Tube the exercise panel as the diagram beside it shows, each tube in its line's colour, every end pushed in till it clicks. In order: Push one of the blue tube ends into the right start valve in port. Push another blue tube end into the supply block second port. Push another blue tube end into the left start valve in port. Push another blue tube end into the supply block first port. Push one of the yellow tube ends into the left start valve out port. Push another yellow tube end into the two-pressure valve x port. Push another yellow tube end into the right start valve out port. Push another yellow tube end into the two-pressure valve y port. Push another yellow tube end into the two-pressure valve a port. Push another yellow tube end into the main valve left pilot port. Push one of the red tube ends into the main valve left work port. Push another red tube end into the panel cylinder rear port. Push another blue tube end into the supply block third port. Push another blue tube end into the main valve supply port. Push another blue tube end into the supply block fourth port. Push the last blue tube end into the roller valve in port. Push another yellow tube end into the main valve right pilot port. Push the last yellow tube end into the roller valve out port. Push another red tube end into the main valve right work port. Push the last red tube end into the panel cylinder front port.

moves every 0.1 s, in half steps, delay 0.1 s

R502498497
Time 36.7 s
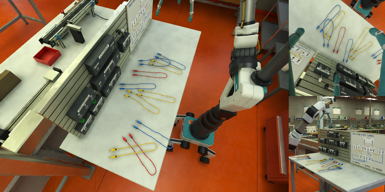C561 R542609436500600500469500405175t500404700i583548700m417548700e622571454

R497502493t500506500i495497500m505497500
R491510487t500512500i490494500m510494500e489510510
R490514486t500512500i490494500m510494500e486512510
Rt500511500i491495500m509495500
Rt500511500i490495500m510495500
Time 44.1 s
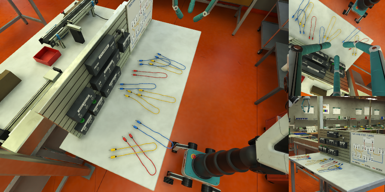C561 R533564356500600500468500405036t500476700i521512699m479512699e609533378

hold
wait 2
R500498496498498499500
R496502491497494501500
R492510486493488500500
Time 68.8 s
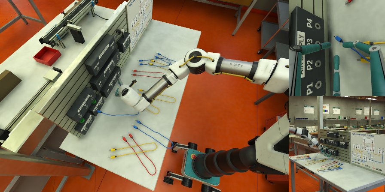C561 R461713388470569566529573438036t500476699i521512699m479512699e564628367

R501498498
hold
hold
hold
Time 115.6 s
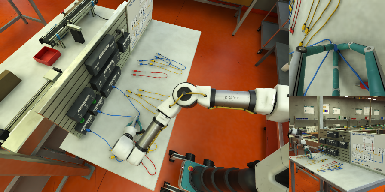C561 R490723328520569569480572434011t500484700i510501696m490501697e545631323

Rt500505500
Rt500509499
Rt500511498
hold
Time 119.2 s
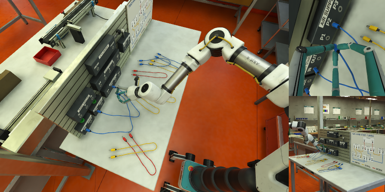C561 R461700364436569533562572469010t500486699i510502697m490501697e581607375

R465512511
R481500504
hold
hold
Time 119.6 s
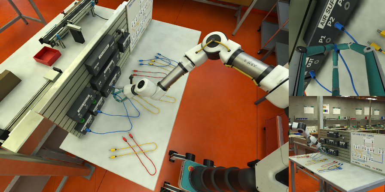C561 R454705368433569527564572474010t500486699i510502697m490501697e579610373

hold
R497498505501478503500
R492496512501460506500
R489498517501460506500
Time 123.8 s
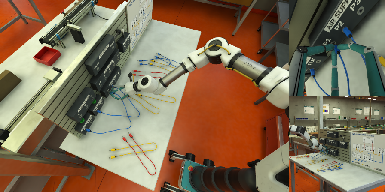C561 R450705370422560516559580490010t500486700i509503697m490497696e586619376

R487494501
hold
hold
hold
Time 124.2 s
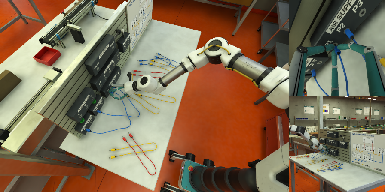C561 R449704370422560516559580490009t500487700i509503697m491498696e585619375

hold
R499500497
R503500495
R507502493
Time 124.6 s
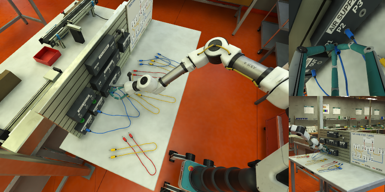C561 R449704370422560516559580491009t500487700i509502697m491498696e585619375

R509502489
hold
hold
hold
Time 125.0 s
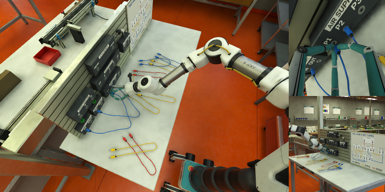C561 R450705369422560516559580490009t500486700i510502697m491498696e586619376

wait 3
R507496500499496497500
R509496501499490497500
R502496504
R495498504
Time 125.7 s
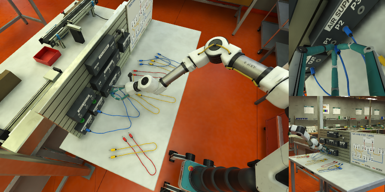C561 R451704369422561514560579491009t500486700i510502697m491498696e587618376

R490496501
hold
hold
R501496498
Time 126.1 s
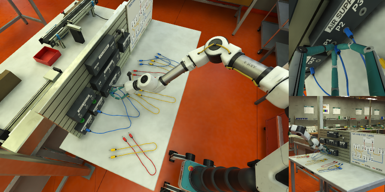C561 R450705370422561512561579493009t500487700i510502697m491498696e586618376

hold
hold
R497496501
R494494501
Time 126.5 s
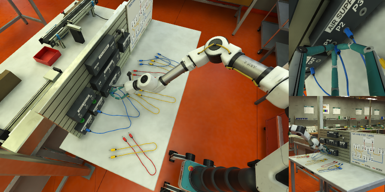C561 R450705370422561512561579493009t500486700i510502697m490498696e586618376

R492494502
R490494501
hold
hold
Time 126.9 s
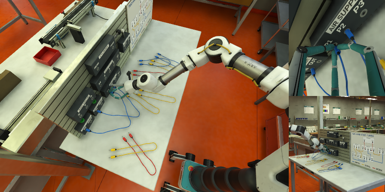C561 R449704371422561512561579493009t500487700i509502697m490498696e586618376

hold
R497498498
R498500496501500503500
R499502494506500513500
R502506494511500528500
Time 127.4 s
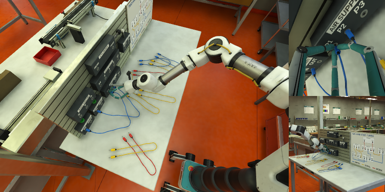C561 R449704370421561512560580493009t500487700i509502697m491498696e586618376

R503508495515500540500
R506508499516500546500
R504508500518500547500e561642460
R507508500517500544500e544618457
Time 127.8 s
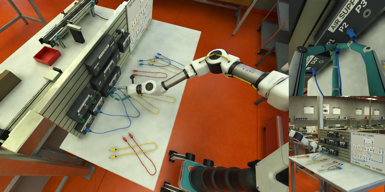C561 R448704370411542516542591500009t500487700i510499696m490501697e593635374

R507508500513500532500
R503502502
R497498501
R494494501
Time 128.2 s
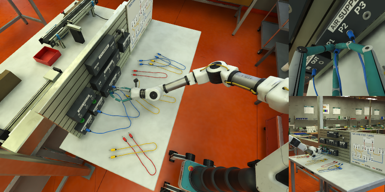C561 R449705370405526518527596506009t500487700i509497696m490502697e599650369

hold
hold
R496494500
hold
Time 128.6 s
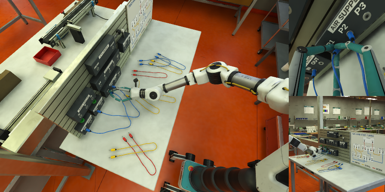C561 R448704371405525518527596506010t500486700i506493694m493507698e599650368

hold
hold
R506490494497504498500
R514484490493506493500
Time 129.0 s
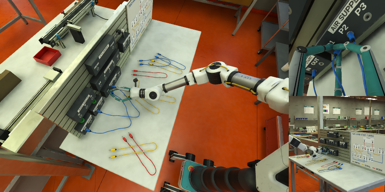C561 R448704371405525518526596506010t500485700i504492693m495510697e599650368

R525474483485510486500
R536464478481514478500
R545436467478518472500
R550410458481522467500
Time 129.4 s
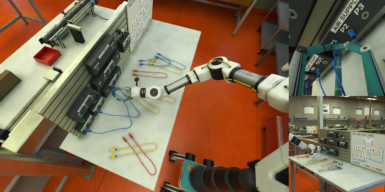C561 R452700369408534521534594496011t500485700i504492693m495510697e600646372

R554386449484522466500
R555374443488522466500e486390534
R554364442490520467500e481398523
R551360438492520469500e473404513
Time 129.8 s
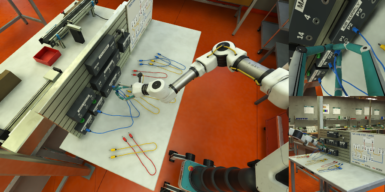C561 R461683361419552528549585482011t500485700i504492693m495510697e599628379

R554370426490522470500e460418500
R556386408492524476500
R560420387493526481500
R561456371496530488500
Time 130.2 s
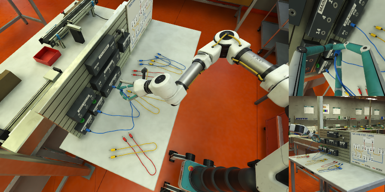C561 R471663349432565533558576471011t500485700i504492693m495510697e593613380

R559512377498538492500e403506443
R557560396501546498500e402534431
R549606427503554502500e412562423
R544630452504556505500
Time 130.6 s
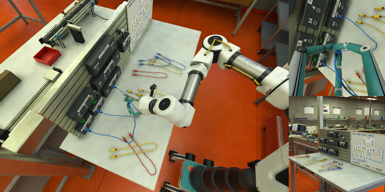C561 R482666331443568546553573457011t500485700i504492693m495510697e578613372

R538642470506556506500
R537646476507552504500
R533648478508546505500
R529648481510538506500
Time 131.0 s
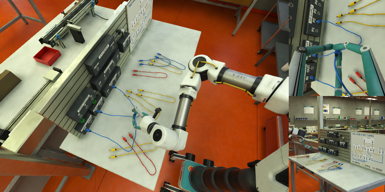C561 R489691327459565564536576445011t500485700i504492693m495510697e567629358

R523634486510528506500
R515610491508518505500
R509580494507510504500
R506558494505506503500
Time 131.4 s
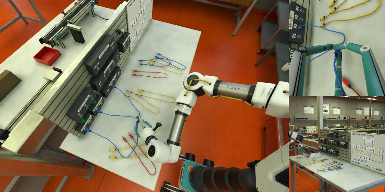C561 R493712325469560574524580445011t500485700i504492693m495510697e564644346

R505534496
hold
hold
hold
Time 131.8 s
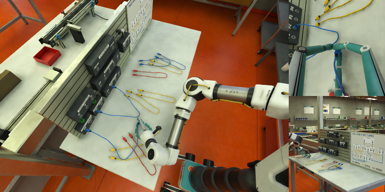C561 R493718325470559575522581446011t500485700i504492693m495510697e565649342

hold
hold
R500504496t500500499i511512506m492498502e496496500
R500510496t500495499i519518507m485501502
R499510497t500490500i524523507m480503502
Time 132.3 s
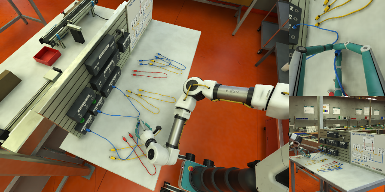C561 R494719325470559575522581446012t500485699i509497696m491509699e565649342

R501504498i512515502m487504501
Rt500496500i501505499m497502500
R502496497500502500500i495498499m502500500
R503488492494508498500
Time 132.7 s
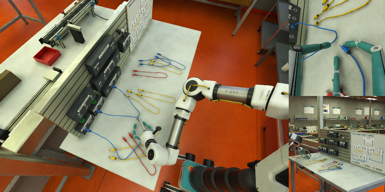C561 R493720325470559575522581446040t500476700i524515700m477513700e564649342

R500478486489518498500
R497470479486532496500
R493468474486544496500e469492456
R485472471488552497500e447468442
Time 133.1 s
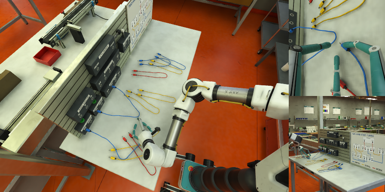C561 R494717323479564574516577439036t500476699i521513700m478512700e563649340

R477476473489558498500e433448434
R471480475493560500500e431444423
R468484475494560501500e439452416
R472486477496554500500e454468416
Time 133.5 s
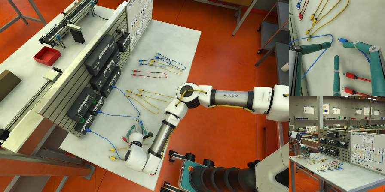C561 R491714319505568573495574432036t500476699i521513700m478512700e553642329

R477488481497546501500e466478424
R484492485497536501500e476484440
R489494491499524502500e482484458
R494494494499514502500
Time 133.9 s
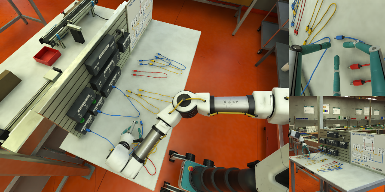C561 R489713316524569568477572435036t500476699i521513700m478512700e546638316

hold
hold
hold
R508500503500490500500t500502500i497498500m503499500e502490520
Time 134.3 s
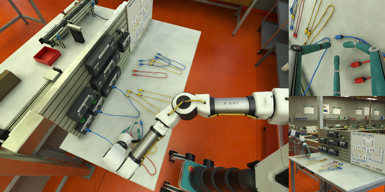C561 R488713315527569567474572436036t500476699i521513700m478512700e544636313

R515502507500478500500t500505500i495497500m505498500e503480544
R525504513500466500500m505497500e505468567
R531504515500460500500t500501500i498499499m502499499e508460574
R534506517500458500500t500506498i491494497m509495497e509454572
